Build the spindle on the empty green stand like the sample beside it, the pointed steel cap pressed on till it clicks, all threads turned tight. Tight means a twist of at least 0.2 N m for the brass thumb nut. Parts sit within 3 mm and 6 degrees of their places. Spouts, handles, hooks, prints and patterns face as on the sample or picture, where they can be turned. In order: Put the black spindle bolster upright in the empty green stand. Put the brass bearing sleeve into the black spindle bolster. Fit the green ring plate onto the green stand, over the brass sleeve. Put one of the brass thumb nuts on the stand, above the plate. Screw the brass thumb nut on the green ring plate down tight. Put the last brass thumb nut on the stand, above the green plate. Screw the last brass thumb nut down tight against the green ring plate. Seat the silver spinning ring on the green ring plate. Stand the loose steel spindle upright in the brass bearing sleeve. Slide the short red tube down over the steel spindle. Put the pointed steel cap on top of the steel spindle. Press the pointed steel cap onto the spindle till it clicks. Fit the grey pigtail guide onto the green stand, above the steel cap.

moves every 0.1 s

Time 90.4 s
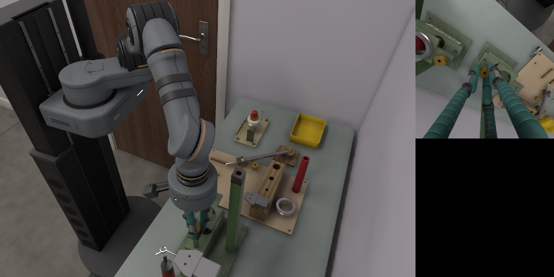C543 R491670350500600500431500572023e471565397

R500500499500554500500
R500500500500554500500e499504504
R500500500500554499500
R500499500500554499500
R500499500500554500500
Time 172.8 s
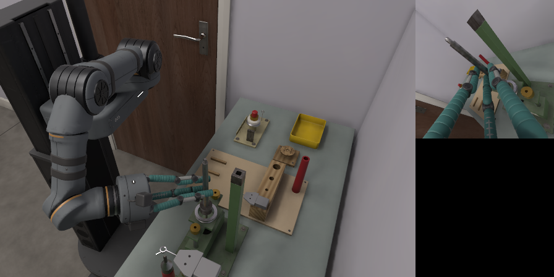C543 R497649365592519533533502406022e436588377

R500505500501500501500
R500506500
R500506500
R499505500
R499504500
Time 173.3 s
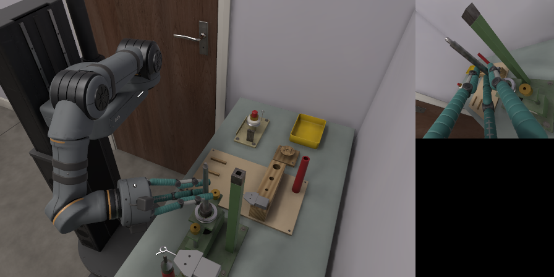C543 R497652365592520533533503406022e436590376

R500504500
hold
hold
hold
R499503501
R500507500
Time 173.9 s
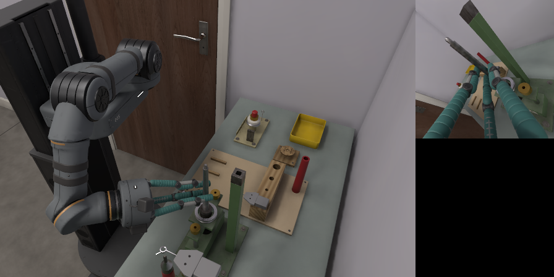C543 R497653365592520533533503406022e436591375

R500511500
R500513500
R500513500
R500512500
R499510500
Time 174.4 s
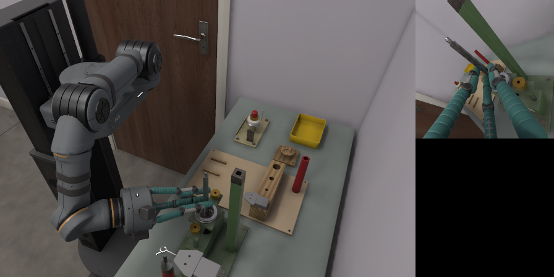C543 R497660365592520533534503406022e435596373

R499507500
R500504500
hold
hold
R500501500500500500510
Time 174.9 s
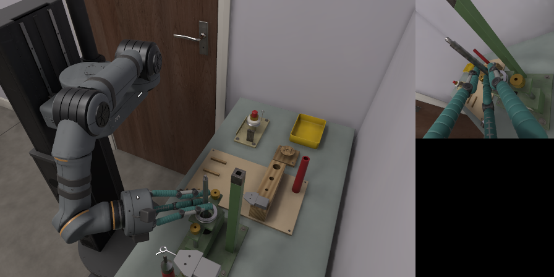C543 R497662365592520533533503406022e435598372

hold
R500500500
hold
hold
hold
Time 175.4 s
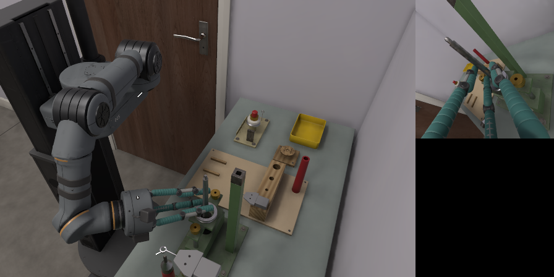C543 R497662365592520533533503406033e435598372

hold
hold
R496498499
R490496497
R484494496499500501500
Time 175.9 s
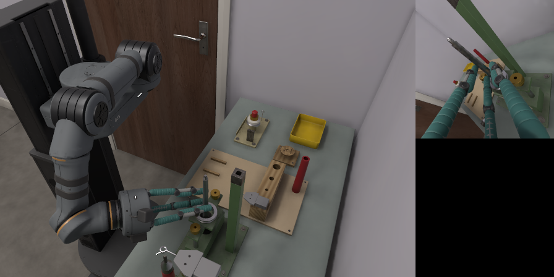C543 R495661364592520533533503406032e434597372

R480493498498499502500
R479491506497497503500
R481489515495496506500
R489489526493494509500e502469524
R498490534491492510500e510462529
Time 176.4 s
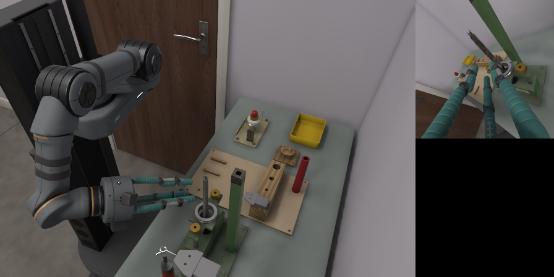C543 R485656369588531536538498408032e430586378

R510492538489492512500e518456530
R520493537489492513500e526455533
R529495535490491513500e533461537
R534496532490491512500e535466538
R538496528489491512500e536471538
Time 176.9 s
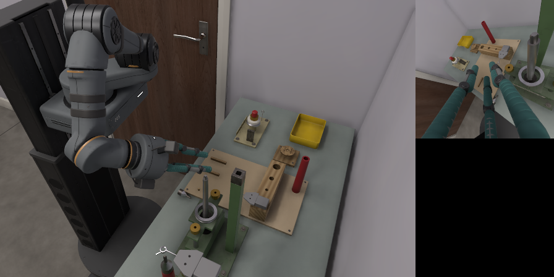C543 R496653389572558539553490416033e444564398

R540497523489492512503e535476538
R542498520489492512500e534483536
R544499517489492512500
R545500515489493512500
R545500512489493512500
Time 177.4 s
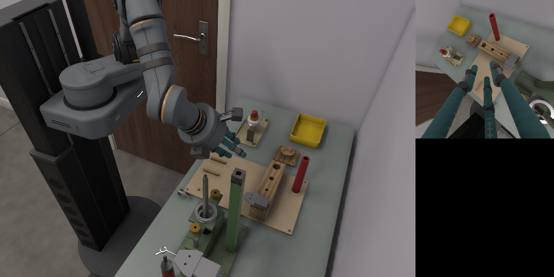C543 R519652400550580534568488428035e463555417

R545501510489493512500
R546501508489493512500
R546502507489493512500
R546504505489493512500
R546505504489492512500
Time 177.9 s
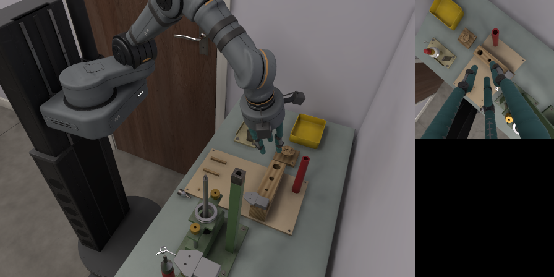C543 R544653405524595521581492442035e485558424

R546506502489492511500
R544508501489493510500
R540510501490494510500
R534512501492494508500
R526511500493495506500
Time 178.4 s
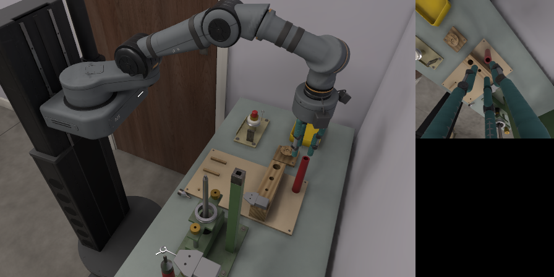C543 R567658405501600503589500454035e510575423

R514506500
R505501501499499500500
hold
hold
hold
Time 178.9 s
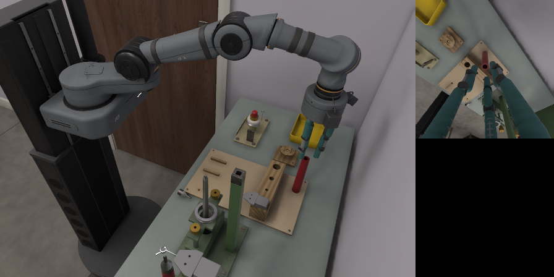C543 R570660405498600500590501456036e515581423

hold
R500504500
R500510500
R501516500
R501519500
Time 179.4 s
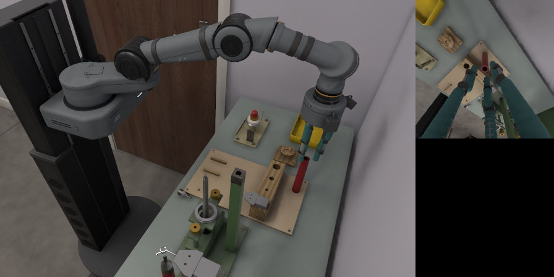C543 R570664405499600500590501456036e515582423

R500519500
R500518500
R500515500
R500511499e500508502
R500506500
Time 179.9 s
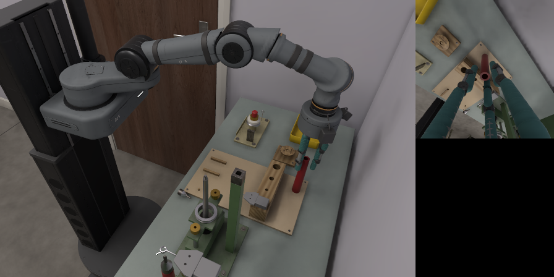C543 R570673405499600500590501456036e516587423

hold
hold
hold
R500500499500500500480
hold
R500500500
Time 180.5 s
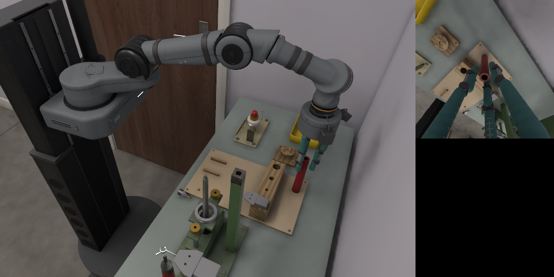C543 R570673405499600500590501456029e516588423

hold
hold
hold
hold
hold
R500498500500500500490
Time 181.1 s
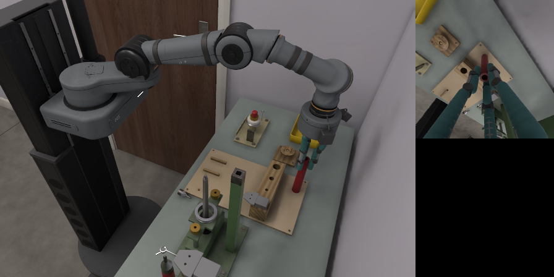C543 R570673405499600500590501456021e516587423

R500496500
R500491500
R500485500
R499478499
R497472498
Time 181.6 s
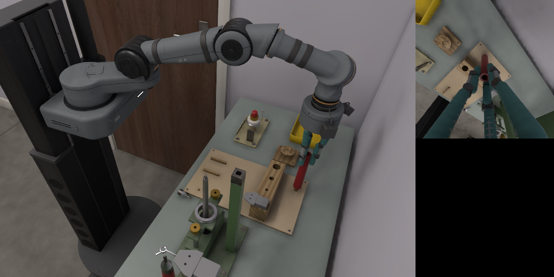C543 R570666405499600500590501456021e515584423

R493466497
R488463494
R481461490
R474461486
R469462484
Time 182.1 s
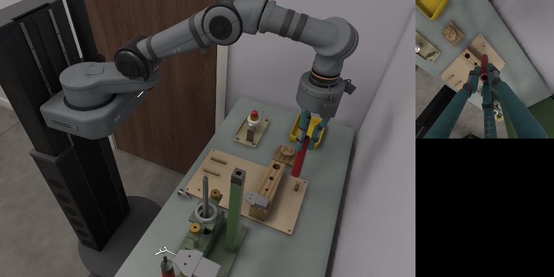C543 R562646400500600500590500456021e507569422

R467464482
R465466481
R463467480
R462468479
R462469479
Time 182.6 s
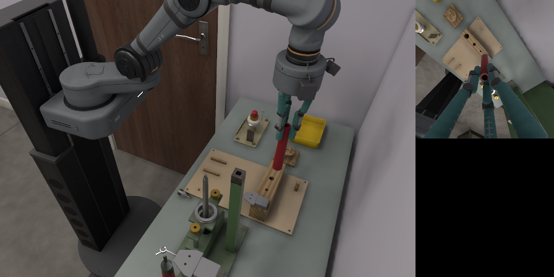C543 R544627390500600500590500456021e492554419

R462470479
R462471478
R461472478
R460473478
R460474478
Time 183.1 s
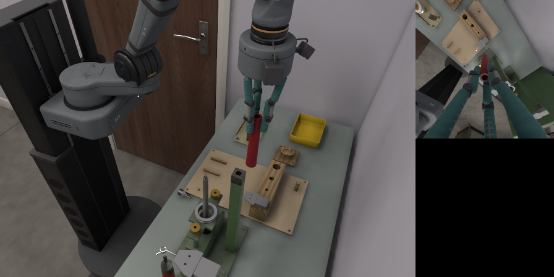C543 R523611378500600500590500456021e478545415

R459476477
R460480477
R461485477
R465492480
R472499484
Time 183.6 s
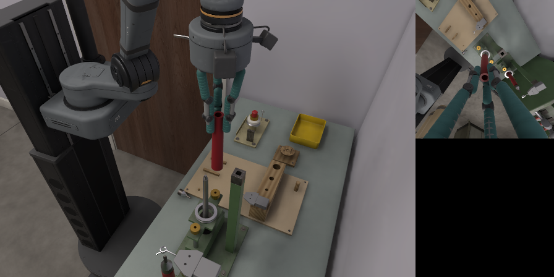C543 R502601365499600500590501456021e466540411

R482502490
R493501496
hold
R500500500
hold
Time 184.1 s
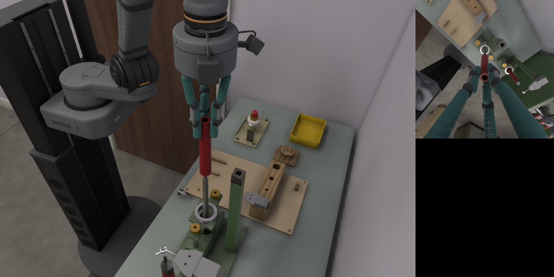C543 R497601363499600500590501456021e464540410

R500501500
R500503500
R501505500
R501506500
R500507500
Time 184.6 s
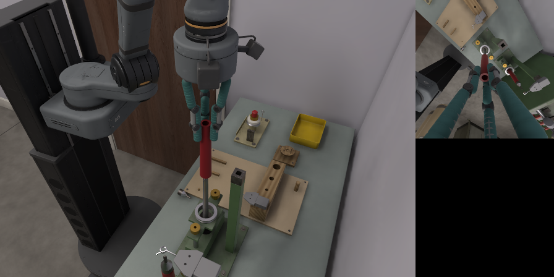C543 R497604363499600500590501456021e464540410

R500508500
R500510500e503502505
R500514500
R500518500
R499522500
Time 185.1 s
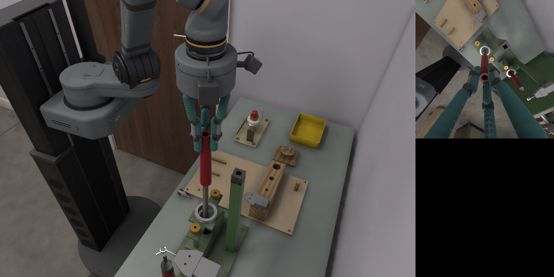C543 R497612363499600500590501456021e465541412

R499525500
R500527500
R500529500
R500529499
R500529499
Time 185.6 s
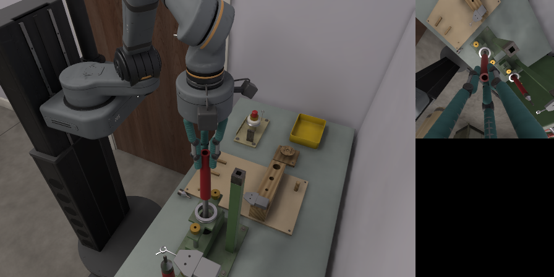C543 R497625363499600500590501456021e466542413

R500529500
R500529500
R499529499
R499528499
R499526499
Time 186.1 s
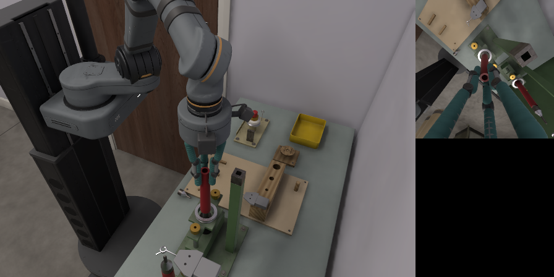C543 R497639363499600500590501456021e468544411

R500521500
R500516500
R499511500
hold
hold
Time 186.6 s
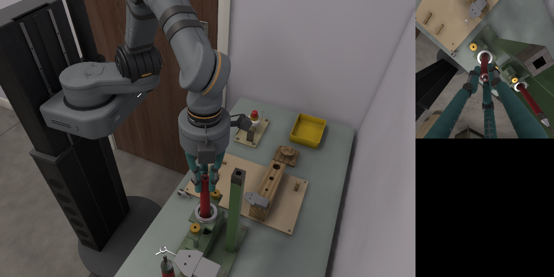C543 R497644363500600500590500456021e469545409

R500502499
hold
R500503499
R500506500
R500508500
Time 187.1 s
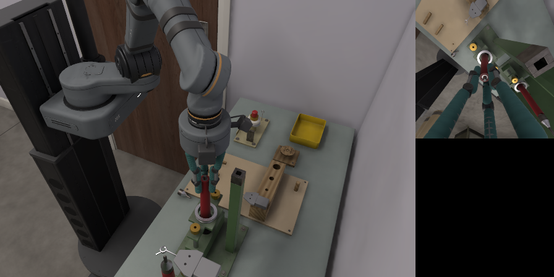C543 R497645363499600500590501456021e469546409

R500508500
R500508500
R500508500
R500510500
R501513499
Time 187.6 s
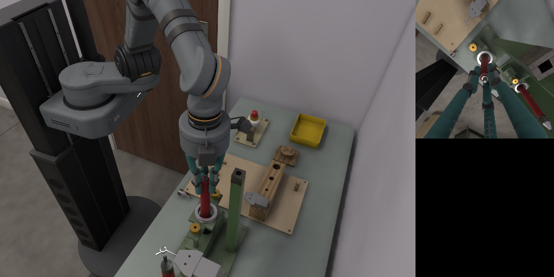C543 R497646363500600500590500456021e470546409

R501514499
hold
R501512500
R501507500
R501503500
R500498500
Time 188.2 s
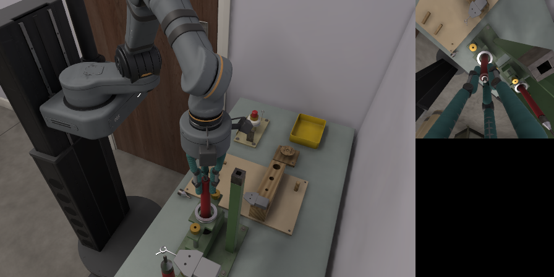C543 R497646363499600500590501456021e470546409

R500496500
R500495500
R500497500
hold
hold
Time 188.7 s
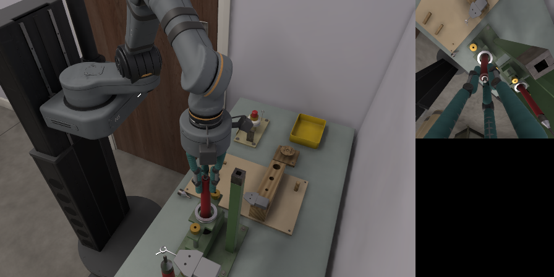C543 R497645363499600500590501456021e470546409

R500501500
R500503500
hold
hold
hold
R500500500500500500510
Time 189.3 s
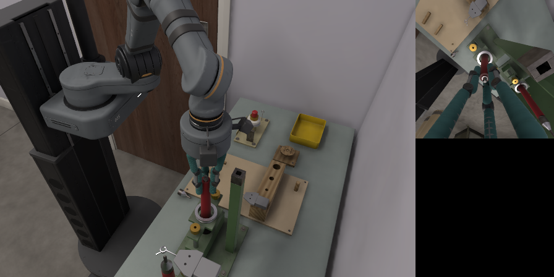C543 R497646363499600500590501456021e470546409

hold
hold
hold
hold
hold
R500495500
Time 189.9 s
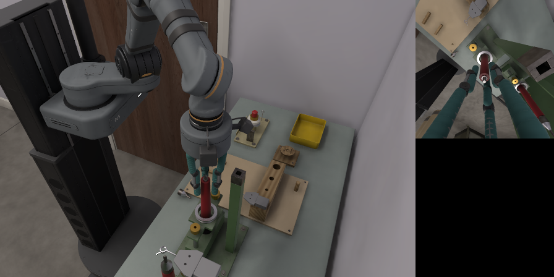C543 R497646363499600500590501456031e470546409

R500489500
R500483500
R499478501
R498474503501501500500
R495473506502501500500
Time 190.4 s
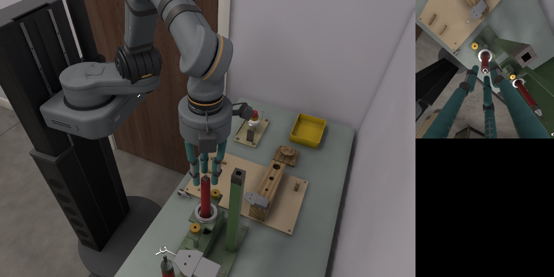C543 R497636364499600500590501456031e468543412

R491481511503501499500
R487492516503502499494
R485510522504502499500
R484526525505502499492
R485537524505502499500
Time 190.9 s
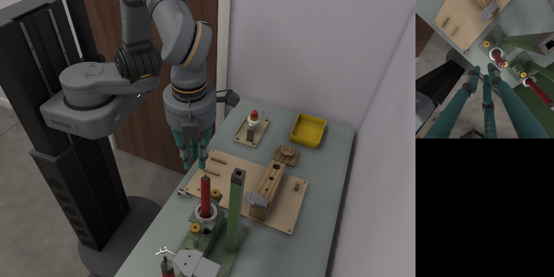C543 R490636373501600507588502453023e463540417

R487543522504502499500
R490547520504502499500
R492548519504503499496
R493548518504503499500e506517484
R495548517503502499500
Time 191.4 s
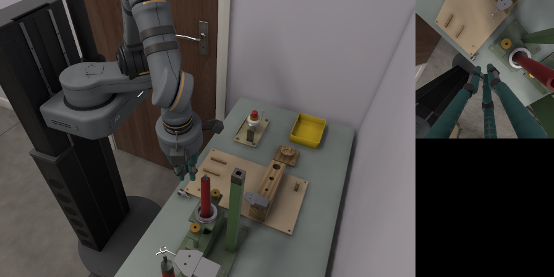C543 R484662384504599515586504449019e464546411

R497548517503502499500
R498548516503502499500
R500547514503502499500
R500544513503502499500
R501537510503502499500
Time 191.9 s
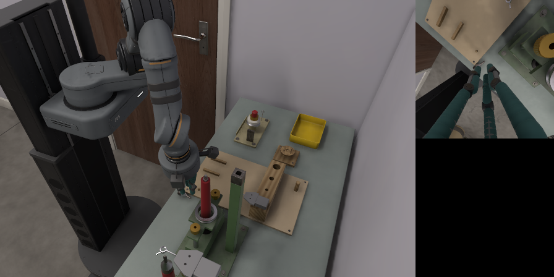C543 R483688393506597522584507446019e470561398

R501529507
R501516504501500499500
R501504502500500499500
hold
hold
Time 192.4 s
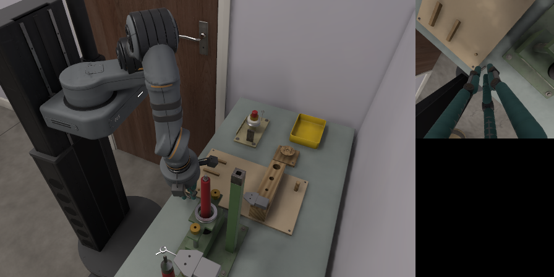C543 R483696395507597524584507446019e471567395

R500504501
R501508501500500501500
R501511502
R501512503
R501511503
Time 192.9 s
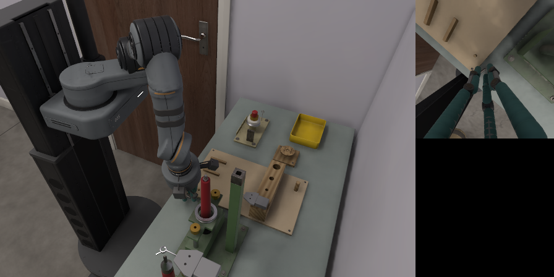C543 R484700396506597524584508446019e472571393

R501509502500500500500
R500505501
hold
hold
R500502500500500500488
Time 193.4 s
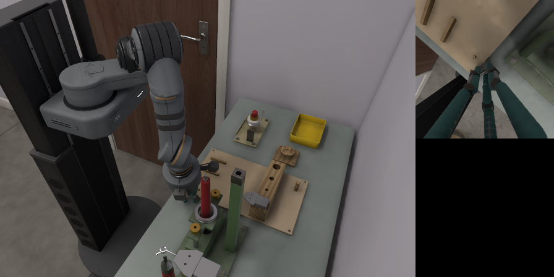C543 R484702397506597524584508446019e473573393

hold
hold
hold
hold
hold
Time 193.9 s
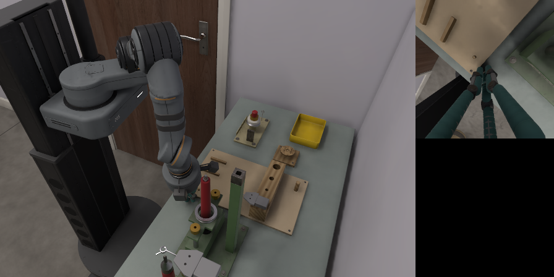C543 R484703397507597524584508446008e473573393

R500500500
R500498500
R500494500
R500487500
R500480500501499498500
R501473499502497495500
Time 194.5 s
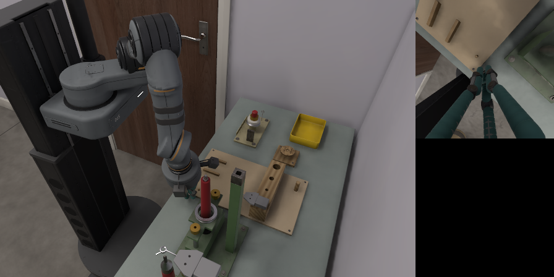C543 R484697397508597524584507446008e471569395

R502468498503496492500
R503464496503495488500
R503463494503494485500
R503463492503494483500
R504464490502494482500
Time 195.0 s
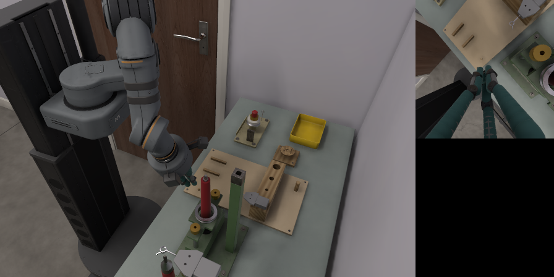C543 R485678394527591530588489455008e460557398

R505466489500495482500
R505467489499496481500
R505469488498497481500
R505470487497497481500
R505471486496498482500
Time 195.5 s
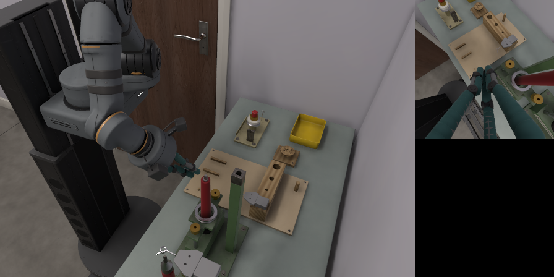C543 R488660388554578531582458462008e449552398

R505472486495498482500e484501499
R505472487494499481500
R504473488493499482500
R504474486493500482500
R505475485493500482500
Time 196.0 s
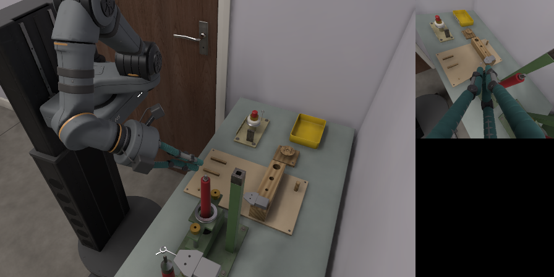C543 R491645381577559524564429470008e441552397

R504475485492501483500
R504476486492501483500
R504476486491501483500
R504477485491502484500
R504477484490502484500
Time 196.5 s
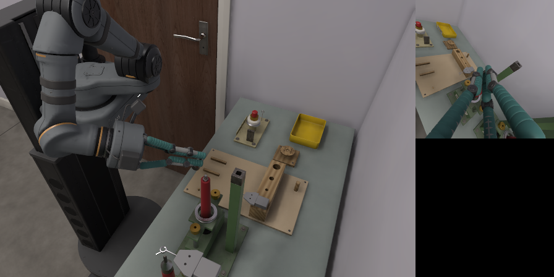C543 R493632373593535514537409482008e435556393

R504479485490502484500
R504482484490502485500
R503486485491503487500
R503492488494503489500
R502497491496502490500
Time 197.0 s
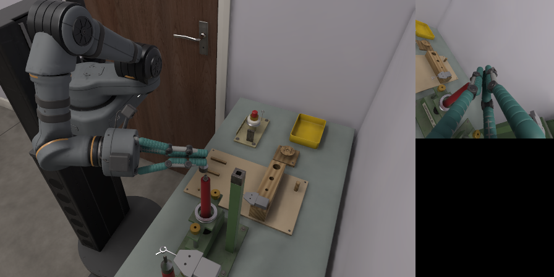C543 R495623365599512506512401497008e431562387

R502499494
hold
hold
hold
hold
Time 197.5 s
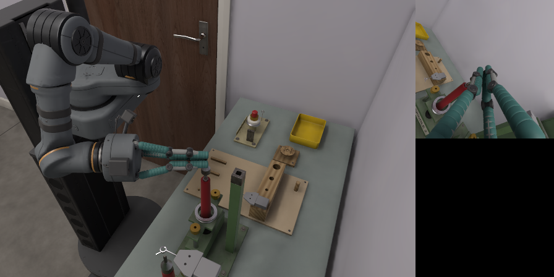C543 R496623363600507505507400499008e431565385

R500502501
R500504501
R500505501499500500500
R499506501
R499506501
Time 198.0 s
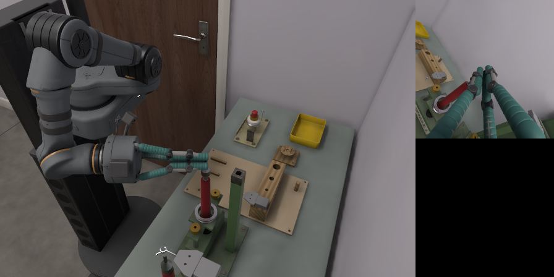C543 R496625363600507505507400500008e430566384

R500506500
R500506500
R500506500
R500505500
R500504500
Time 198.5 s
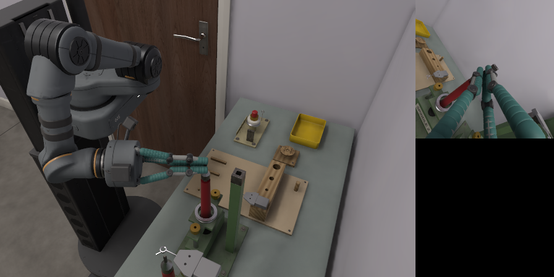C543 R496628364600507505507400499008e430568382

hold
R500501499
hold
R500501500
R500501500500500500507
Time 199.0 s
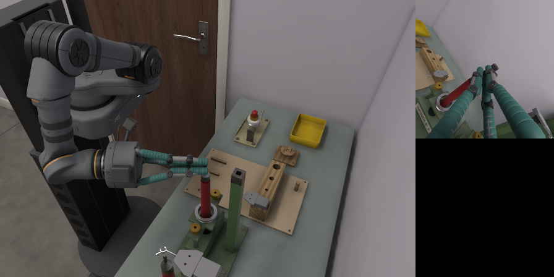C543 R496628364600507505507400499008e430569382

hold
hold
hold
hold
R503499501
R505499501
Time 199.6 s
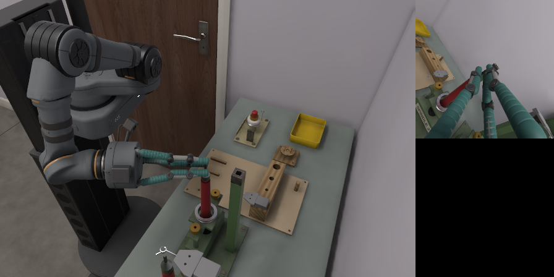C543 R496629364600507505507400499015e430569382

hold
hold
hold
R500500500500500500492
hold
hold
